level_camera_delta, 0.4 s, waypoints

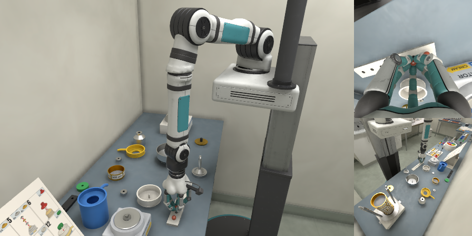R 6 705 743, 0 100 0, -100 0 -2, 13, tips 0 -14 147, 15 -4 147, 9 12 147, -8 11 147, -13 -4 147. Base. Camera 749, 0 41 91, 100 -1 0

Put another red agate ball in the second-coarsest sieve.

R503417535500501500487t500505498i492502496m495493495r504494495l505502497 B500500500
